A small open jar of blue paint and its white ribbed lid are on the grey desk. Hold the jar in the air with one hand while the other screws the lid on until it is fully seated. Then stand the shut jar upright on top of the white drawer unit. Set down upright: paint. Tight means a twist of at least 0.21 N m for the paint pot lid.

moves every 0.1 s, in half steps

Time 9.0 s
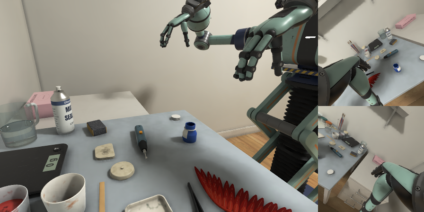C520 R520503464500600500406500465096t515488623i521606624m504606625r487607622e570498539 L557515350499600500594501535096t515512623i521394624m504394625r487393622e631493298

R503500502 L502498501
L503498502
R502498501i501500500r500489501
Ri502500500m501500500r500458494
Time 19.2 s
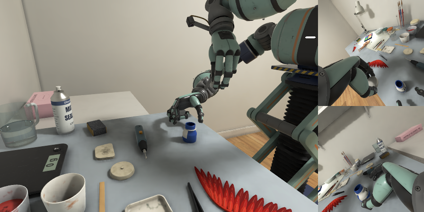C520 R523558381499540408400499500066t515506625i524587625m506587626r490540566e572551505 L539525368500600500500500600027t515476624i524434625m506434625r490457556e601463339

hold
hold
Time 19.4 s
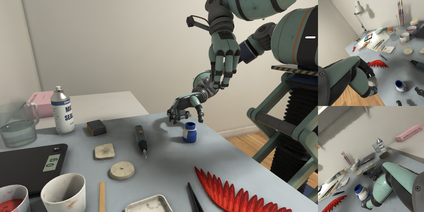C520 R523558382499540408400499500066t515506625i524587625m506587626r490540566e573551505 L539525368500600500500500600027t515476624i524434625m506434625r490457555e601463339

hold
R503504490t500503500i500497500m500496500
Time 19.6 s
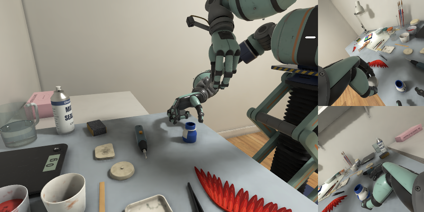C520 R523558382499540408400499500066t515506625i524587625m506587626r490540566e573551505 L539525368500600500500500600027t515476624i524434625m506434625r490457555e601463339

R501510479500498500500t500504500i500496500m500495500
R502516471t500501500i500501500m500500499
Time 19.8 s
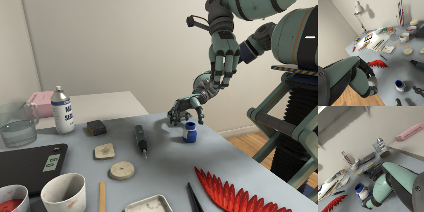C520 R523559379500540408400499500061t515508625i524585625m506585626r490540566e573551503 L539525368500600500500500600027t515476624i524434625m506434625r490457555e601463339

R499518467501498498500t500507500i500497500m500497499r500500499
R502518466t499500500i500499500m500499500
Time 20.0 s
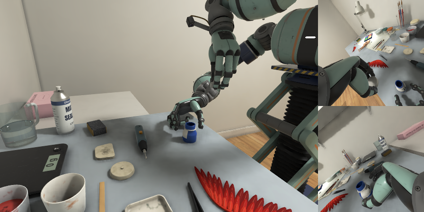C520 R523561376501540408400499499060t515510625i524585626m506585625r490540566e572553499 L539525368500600500500500600027t515476624i524434625m506434625r490457555e601463339

R502512471t500503500m500497500e489500461
R505510477502500501500t500499500i500499500m501500500
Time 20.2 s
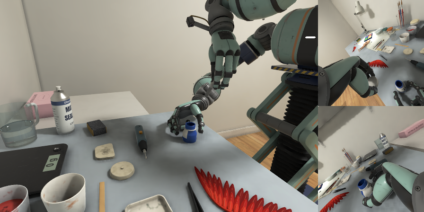C520 R523563372501540408400500499057t515511625i524583626m506583625r490540566e572553496 L539525368500600500500500600027t515476624i524434625m506434625r490457555e601463339

R503504483
R502502492m500501500
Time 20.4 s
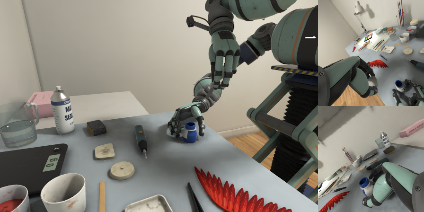C520 R523564370501541409400499499056t515511625i523583626m507583625r490540566e572553494 L539525368500600500500500600027t515476624i524434625m506434625r490457555e601463339

hold
hold
Rt500501500i500499500m500498500
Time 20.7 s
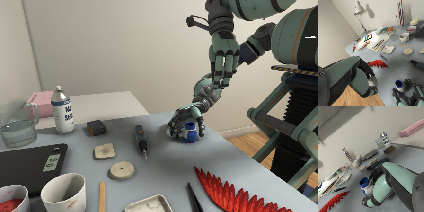C520 R523564370501541409400499499056t515511625i523583626m506583625r490540566e572554493 L539525368500600500500500600027t515476624i524434625m506434625r490457555e601463339

Rt500504500i500495500m500495500
hold
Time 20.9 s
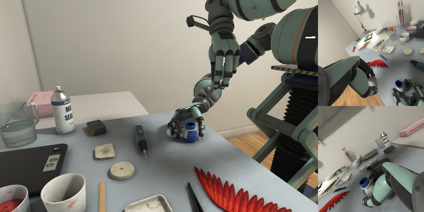C520 R523564370501541409400499499052t515513625i523580626m506580625r490540566e572554493 L539525368500600500500500600027t515476624i524434625m506434625r490457555e601463339

Rt500504500i500495500m500495500
Rt500504500i500495500m500495500
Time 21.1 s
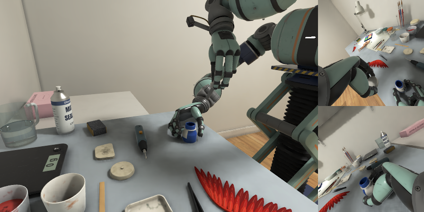C520 R523564370501541409400499499047t515515625i523577626m506577625r490540566e572554493 L539525368500600500500500600027t515476624i524434625m506434625r490457555e601463339

Rt500504500i500495500m500495500
Rt500504500i500495500m500495500
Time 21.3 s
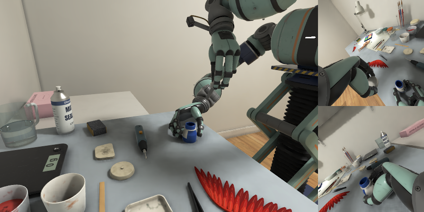C520 R523564370501541409400499499041t515518625i523574626m506574625r490540566e572554493 L539525368500600500500500600027t515476624i524434625m506434625r490457555e601463339

Rt500505500i500494500m500495500
Rt500505500i500495500m500495500
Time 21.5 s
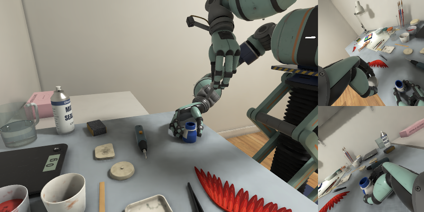C520 R523564370501541409400499499038t515518625i524571626m506572625r490540566e572554493 L539525368500600500500500600027t515476624i524434625m506434625r490457555e601463339

Rt500501500i500499500m500499500
Rt501512497i499495498m500496498r500500499
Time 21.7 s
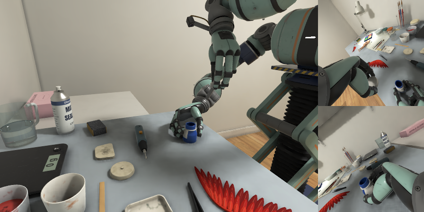C520 R523564370501541409400499499038t515518625i524571626m506572626r490540566e572554493 L539525368500600500500500600027t515476624i524434625m506434625r490457555e601463339

Rt502523494i499490497m500491496r500500497
R503496499t502530491i499486496m500487495 Lt502471491i497516495m500513495
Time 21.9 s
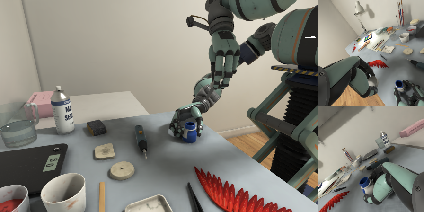C520 R523564370501541409400499499035t516521624i524571625m506571625r490540564e572554493 L539525368500600500500500600027t515476624i524434625m506434625r490457555e601463339

R503486499500504500500r500500497 L500500507
R504472500500508500500i498485497m499486496r500500497 L499502513e487502525
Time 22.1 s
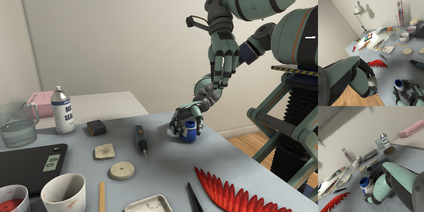C520 R523562370499541409400500501034t515521624i524570625m507571625r490540562e572554493 L539526369500600501500499600027t514476624i524435625m507434625r490457555e600464340

R510458503500518500500t502528492 L496504521e487494537
R514446508500526500500r500500497 L496502526
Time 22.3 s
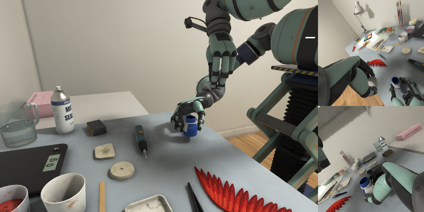C520 R523557370492541409400500509034t515521624i524570626m506571625r490540560e572554492 L538526372500600500500500600027t514476624i524435625m507434625r490457555e600461343

R521448515500530500500 L495504527
R528452524499532502500r500501497 L493506526
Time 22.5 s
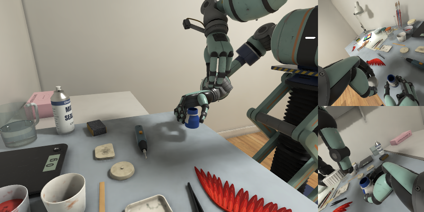C520 R525552372482541411402500520034t515521624i523570626m506571625r490540559e574557489 L537527375500600500500500600027t514476624i524435625m507434625r490457555e599462346

R534464532500532500500e519518476 L492506528
R538470537500530500500e519516481 L494506529
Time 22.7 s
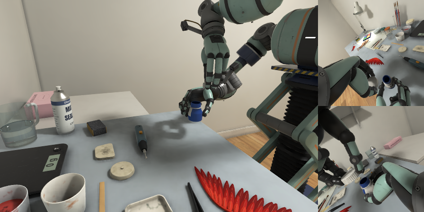C520 R529548377471541413405500532034t515521624i523570626m506571625r490541557e576559487 L536527378500600500499500600027t514476624i524435625m507434625r490457555e597463348

R538478534499528502500r500501499e520518479 L495504527
R534486532500526500500e520518479 L497504524500498500500
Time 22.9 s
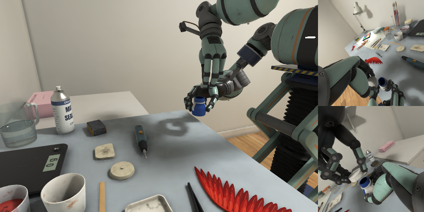C520 R532546380462541417409500541034t515521624i523570626m506571625r490542557e579561485 L535528380500600500499500600027t514476624i524435625m507434625r490457555e596463351

R528490527500520500500e516514482 L499504518
R522492518500514500500r500501499e511508486 L499502513e485526517
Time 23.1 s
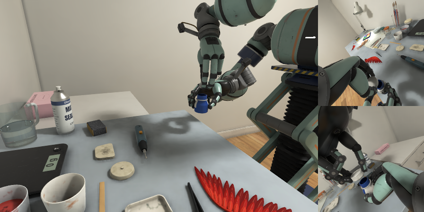C520 R534546383457541419412500547034t515521624i523570626m506571625r490542557e581563484 L535529382500600500499500600027t514476624i524435625m507434625r490457555e595464353

R513496510500508500500e503502490 L500500507
hold
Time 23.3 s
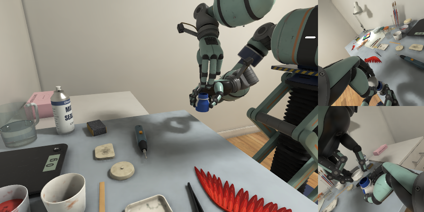C520 R535545384455541420413500549034t515521624i523570626m506571625r490543556e582564483 L534529383500600500499500600027t514476624i524435625m507434625r490457555e595465353

hold
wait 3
R503498499
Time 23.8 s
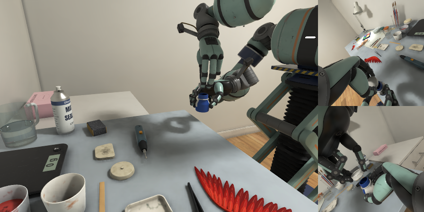C520 R535545384455541420413500549034t515521624i523570626m506571625r490543556e582564483 L534529383500600500499500600027t514476624i524435625m507434625r490457555e595465353

R501498498
hold
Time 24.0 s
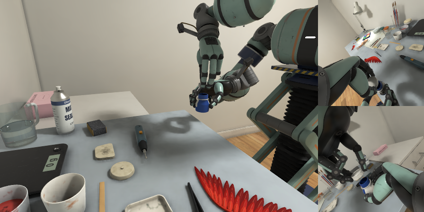C520 R535545384455541420413500549034t515521624i523570626m506571625r490543556e582564483 L534529383500600500499500600027t514476624i524435625m507434625r490457555e595465353

R503498499
hold
hold
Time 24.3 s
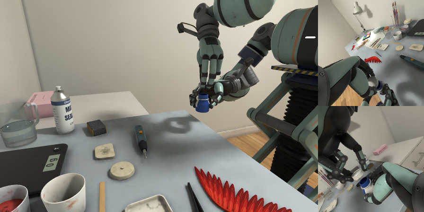C520 R535545384455541420413500549034t515521624i523570626m506571625r490543556e582564483 L534529383500600500499500600027t514476624i524435625m507434625r490457555e595465353

L502508501t504471491
L502516501
